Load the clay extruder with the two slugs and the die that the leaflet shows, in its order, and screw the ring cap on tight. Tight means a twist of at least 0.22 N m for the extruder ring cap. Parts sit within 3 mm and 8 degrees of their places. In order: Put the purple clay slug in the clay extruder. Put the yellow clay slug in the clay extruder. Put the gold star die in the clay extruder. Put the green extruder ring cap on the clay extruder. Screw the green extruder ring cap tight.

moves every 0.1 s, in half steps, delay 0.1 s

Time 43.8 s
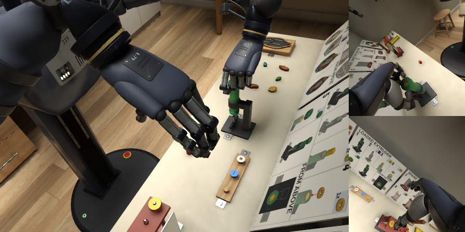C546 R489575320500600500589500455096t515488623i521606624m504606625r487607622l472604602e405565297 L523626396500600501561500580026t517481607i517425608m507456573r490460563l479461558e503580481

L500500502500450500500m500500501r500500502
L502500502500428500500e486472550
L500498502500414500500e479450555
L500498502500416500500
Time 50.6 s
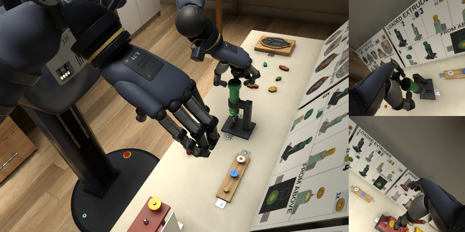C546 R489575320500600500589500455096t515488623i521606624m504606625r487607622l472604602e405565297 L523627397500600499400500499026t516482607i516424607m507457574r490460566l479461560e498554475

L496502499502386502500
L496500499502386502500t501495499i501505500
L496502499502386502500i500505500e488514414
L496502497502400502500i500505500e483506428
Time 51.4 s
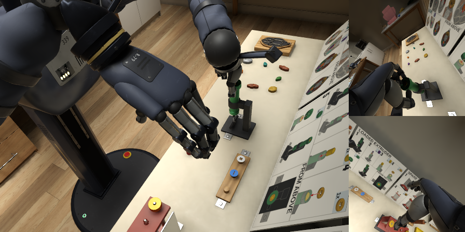C546 R489575320500600500589500455096t515488623i521606624m504606625r487607622l472604602e405565297 L523626397500600500475500403021t517480606i517431608m507457574r490460566l479461560e495557445

L498500498t501488497i502510495
L498500498500518500500m500500497r500500497l500500497
L500500500500560500500t501488497i502513495m500500497r500500497
L502500500500596500500m500500497r500500497l501499498
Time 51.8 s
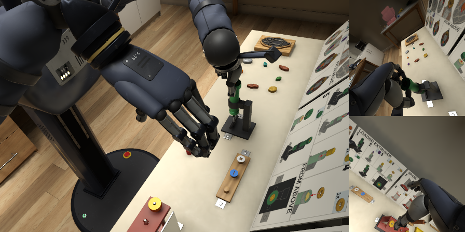C546 R489575320500600500589500455096t515488623i521606624m504606625r487607622l472604602e405565297 L522626397500600500470500404018t517477606i518431607m507457571r490460563l479460557e495557446

L502500500500610502500m500500497r500500497l501499498e505470572
L502502500500602502500m500500497r500500497l500499498
L500502500500574500500
L500502500500548500500m500500497r500499497l500500498
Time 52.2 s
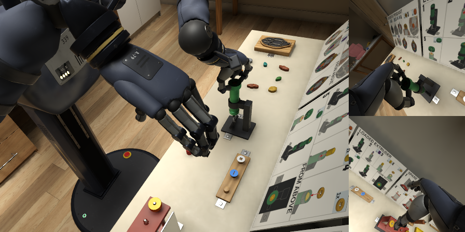C546 R489574320500600500589500455096t515488623i521606624m504606625r487607622l472604602e405565297 L523626397500600500414500449018t517477607i517432608m507457567r490460560l479459554e497552459

L500502500500538500500e498494530
L500502500498536500500t500489496m500499498l500499498
L500502500498536500500
L500502500500536500500i503514494m500499499r499499499l500499499
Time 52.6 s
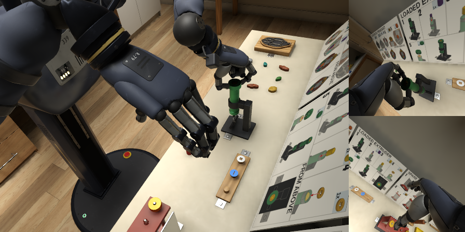C546 R489575320500600500589500455096t515488623i521606624m504606625r487607622l472604602e405565297 L523626397500600500402500479018t517477607i517431608m507456564r490459557l478459552e497551468

L502502500500536500500
L500502500500536500500
L500502500500536500500
L500502498500538500500e498502534
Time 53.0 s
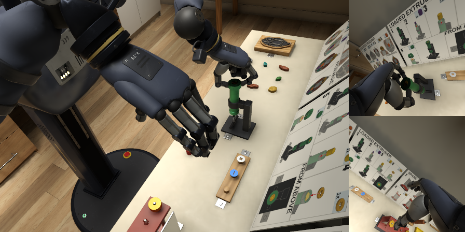C546 R489575320500600500589500455096t515488623i521606624m504606625r487607622l472604602e405565297 L523626397501600500400501506018t517476607i518431608m507455563r490458556l478458551e497552475

L500502498500538502500
L500502500500536502500
L500502500500534500500
L500502500500532500500
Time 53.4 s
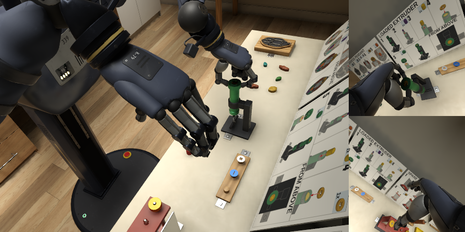C546 R489575320500600500589500455096t515488623i521606624m504606625r487607622l472604602e405565297 L523626397500600500406500533018t517476607i518431608m507455563r490458556l478458551e497553482

L500502500500532500500
L500502498500532500500
L500502498500532502500
L500502500500532502500e497504518
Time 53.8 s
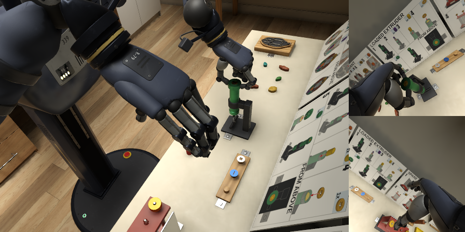C546 R489575320500600500589500455096t515488623i521606624m504606625r487607622l472604602e405565297 L523626397501600500416500555018t517477607i518431608m507455563r490458556l478458551e497556488

L500502500500530500500
L500500500500526500500
L500500500500524500500
L500502500500524500500
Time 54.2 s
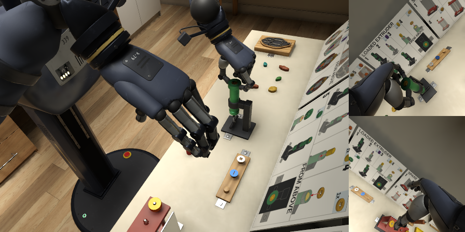C546 R489575320500600500589500455096t515488623i521606624m504606625r487607622l472604602e405565297 L523626397500600500431500572018t517477607i518431608m507455563r490458556l478458551e496557492

L500502500500524500500
L500502500500522502500
L500500500500522502500
L500500498500524500500
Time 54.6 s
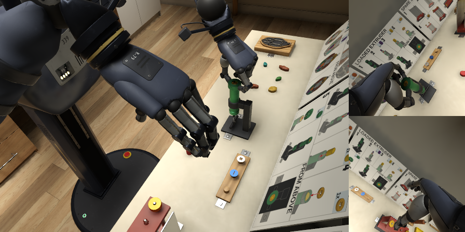C546 R489575320500600500589500455096t515488623i521606624m504606625r487607622l472604602e405565297 L523626396500600500444500583018t517477607i518431608m507455563r490458556l478458551e496559494

L500500498500524500500
L500500500500526500500
L500502498500542500500e509538508
L500502498500560500500e515566505
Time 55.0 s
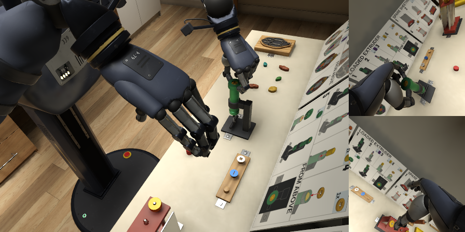C546 R489575320500600500589500455096t515488623i521606624m504606625r487607622l472604602e405565297 L523626396500600500460500592018t517477607i518432608m507455563r490458556l478458551e497562495

L500502498500570500500e518574493
L500502500500580500500
L500502500500588500500
L498502498500596500500
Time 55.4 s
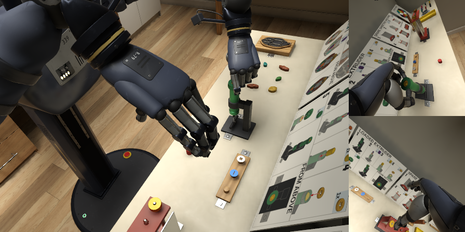C546 R489575320500600500589500455096t515488623i521606624m504606625r487607622l472604602e405565297 L523626396500600500508500600018t518476607i518431608m507455563r490458556l478458551e500576494

L498502498500606500500e519522412
L498502500500612500500
L498502500502614500500
L498502500502592500500t499494498i501508497r500499500e501500398
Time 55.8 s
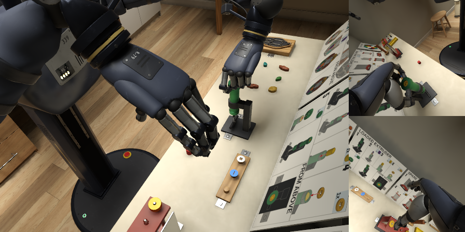C546 R489575320500600500589500455096t515488623i521606624m504606625r487607622l472604602e405565297 L523627396500600499574500567018t518476607i518431608m507455563r490458556l478458551e504581477

L500500500502550500500t500499500i500501500r500500499
Lt500502500i500499500r500501500
L500502502502504498500t500503500i500497500r500501500
Lt499504500i500496500
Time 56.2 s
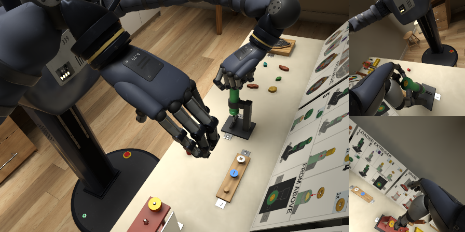C546 R489575320500600500589500455096t515488623i521606624m504606625r487607622l472604602e405565297 L523627396499600499595501530019t518477607i518430609m507455563r490458556l478458551e504581463

Lt499505500i499494500m500501502r500500502l500501501
L502498498500480500500t499502500i499496499m500501506r500501506l501502503
L502498500500436498500r500500505l501503504
L501500504500402498500m500500506r500500503l501501505e498496607
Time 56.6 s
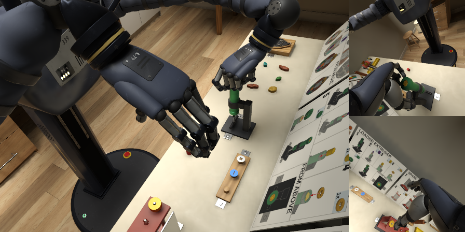C546 R489575320500600500589500455096t515488623i521606624m504606625r487607622l472604602e405565297 L523627395500600500594500534027t517482607i517425608m507456566r490459558l478459553e504581464

L501500506498388500500i499500500m500500505r500500502l500500503
L501498504498390502500m500500504r500500502l500500503e485482603
L500498500498396502500r500500502
L500498498498404500500r500500502e477454567
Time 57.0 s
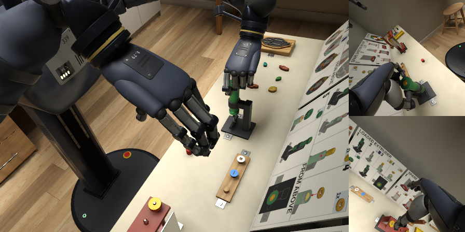C546 R489574321500600500589500455096t515488623i521606624m504606625r487607622l472604602e405565297 L523627396500600501545499589026t517482607i516424608m507457573r490460563l478461557e503580486

L498500500498414500500m500500501r500500502l501500501
L500498502498420500500r500500502
L500498502500424500500l500500501
L500500502500424500500e489448496
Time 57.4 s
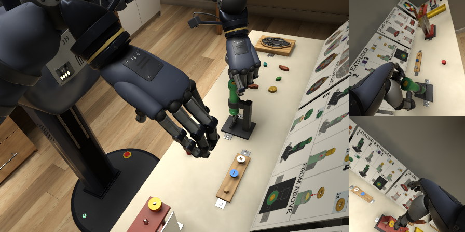C546 R489575320500600500589500455096t515488623i521606624m504606625r487607622l472604602e405565297 L523627396500600500482500598026t517482607i516424608m507457574r490460565l479461559e499570496

L498500500500424500500
L498498500500422500500e497458471
L498500502500414500500
L500500502500406498500e504464438
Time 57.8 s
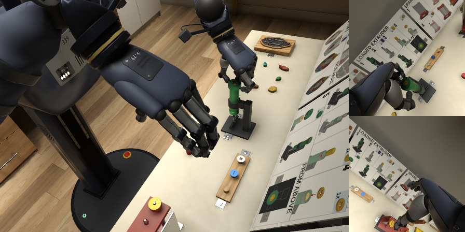C546 R489575320500600500589500455096t515488623i521606624m504606625r487607622l472604602e405565297 L523627397499600500432499573026t517482607i516424608m507457574r490460566l478461560e497561493

L500500500500398500500
L498498498502392500500
L498500500502388500500e502484391
L496500499502386500500
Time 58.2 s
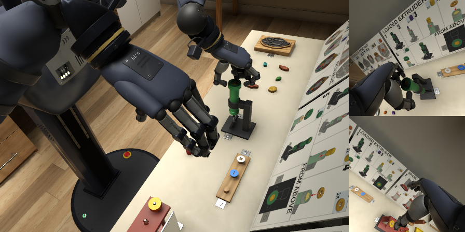C546 R489575320500600500589500455096t515488623i521606624m504606625r487607622l472604602e405565297 L523627397500600499400500509026t517482607i516424608m507457574r490460566l478461560e498555478

L496500499502384500500e495502395
L496502499502386502500t500498500i500502500
L496502499502386502500t500495500i500505500e492520413
L496502497502388502500e485512418
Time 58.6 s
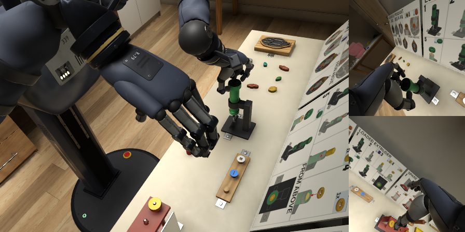C546 R489575320500600500589500455096t515488623i521606624m504606625r487607622l472604602e405565297 L523626397501600499426500432026t517481607i516425608m507457574r490460566l478461560e498555457

L496500497502420500500t500498500i501505500
L496500499500464500500t500503499i501505500
Lt500502499i500501499
Lt500497499i501505498m500500498r500500499l501500498
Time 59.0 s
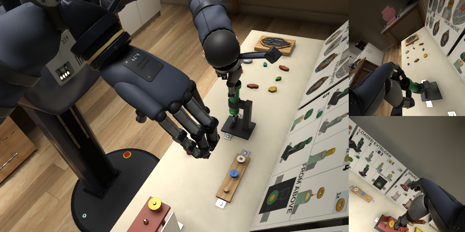C546 R489575320500600500589500455096t515488623i521606624m504606625r487607622l472604602e405565297 L523627396501600500475500403020t517479607i517430608m507457574r490460566l478461560e496558445

Lt500490498i501509496m500500497r500500497l501500497
Lt501489497i502510496m500500497
Lm500500497r500500497l501500497
L498500498t501488496i502513495m500500497r500500497
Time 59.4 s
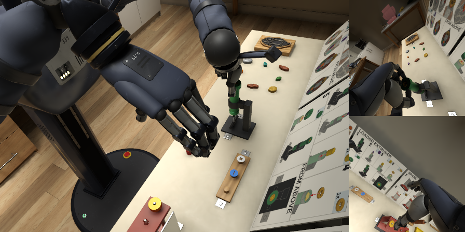C546 R489575320500600500589500455096t515488623i521606624m504606625r487607622l472604602e405565297 L522627397500600500475500403018t516477606i517432607m507456571r490460563l479461557e496558446

Lm500500497l501500498
L500500498m500500497r500500497l500500498
Lm500500497l500500498
hold
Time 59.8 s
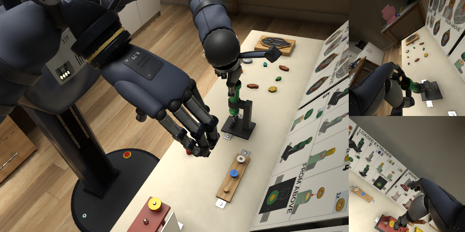C546 R489575320500600500589500455096t515488623i521606624m504606625r487607622l472604602e405565297 L522627397500600500475500403018t517477607i517431607m507456568r490460560l479461554e496558445

L500500498500512500500m500500497r500499498l500499498
L500500498500550500500
L502500500500586500500e500470545
L502500500500602500500m500499499r500499499l500499499
